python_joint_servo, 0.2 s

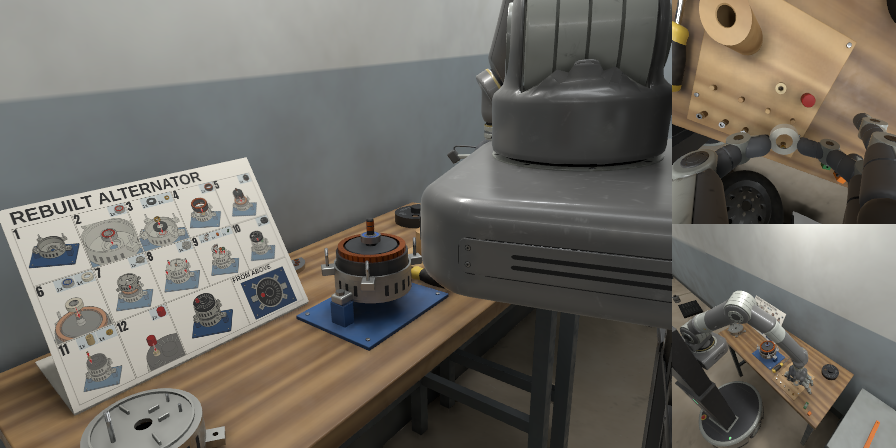R joints 82 50 13 97 -28 40 14, 240 -542 74, 0 0 -100, 11 -99 0, 30, tips 0 -28 158, 30 98 175, 0 26 159, -30 102 173. Torso joints 855. Base. Camera 21 530 433, 47 -82 -31, -88 -48 -7
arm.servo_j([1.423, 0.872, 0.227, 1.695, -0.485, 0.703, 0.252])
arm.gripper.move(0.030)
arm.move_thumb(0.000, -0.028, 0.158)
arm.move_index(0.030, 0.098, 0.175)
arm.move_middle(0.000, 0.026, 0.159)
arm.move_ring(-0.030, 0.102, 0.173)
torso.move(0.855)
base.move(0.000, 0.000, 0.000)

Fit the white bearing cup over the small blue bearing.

arm.servo_j([1.400, 0.792, 0.245, 1.785, -0.484, 0.700, 0.241])
arm.gripper.move(0.015)
arm.move_thumb(0.000, -0.024, 0.156)
arm.move_index(0.030, 0.095, 0.176)
arm.move_middle(0.000, 0.021, 0.158)
arm.move_ring(-0.030, 0.098, 0.175)
